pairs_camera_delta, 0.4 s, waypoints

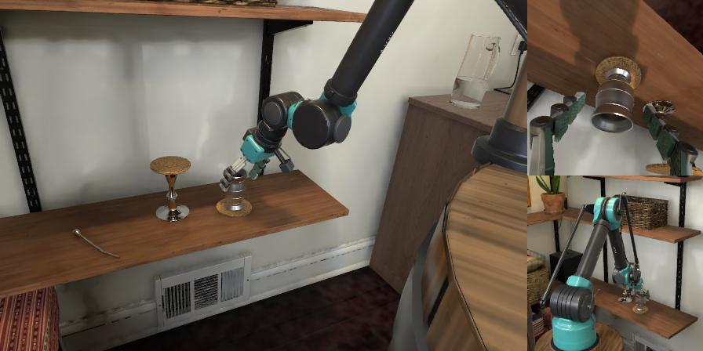R -63 12 983, -42 60 68, -68 29 -68, 92. Camera 549, 7 -89 -45

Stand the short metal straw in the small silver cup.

position x=-1 y=-39 z=-66 rotation rx=-0.9 ry=-1.4 rz=-2.6 grip=-40
